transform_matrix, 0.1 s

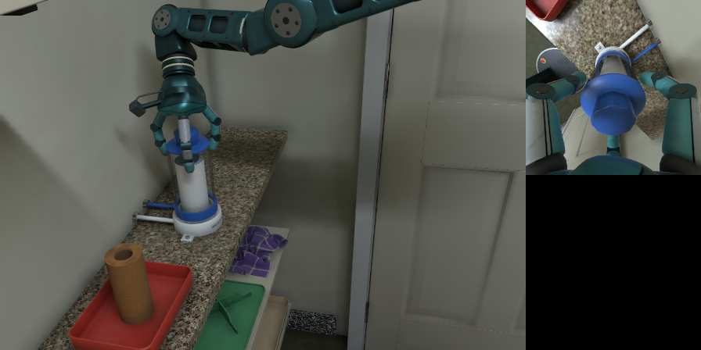R 614 40 170, 0 0 -100, 59 -81 0, 89, tips 0 -53 153, 46 26 153, -46 26 153. Base. Camera 60 717 608, 43 -75 -50, -88 -47 -5
matrix: 0.806 0.592 0.003 0.614 0.592 -0.806 0.000 0.040 0.002 0.002 -1.000 0.170; gripper: 0.089; thumb: 0.000 -0.053 0.153; index: 0.046 0.026 0.153; middle: -0.046 0.026 0.153
base: 0.000 0.000 0.000

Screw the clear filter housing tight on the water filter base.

matrix: 0.836 0.549 0.003 0.614 0.549 -0.836 -0.001 0.039 0.002 0.002 -1.000 0.169; gripper: 0.080; thumb: 0.000 -0.048 0.153; index: 0.042 0.024 0.153; middle: -0.042 0.024 0.153
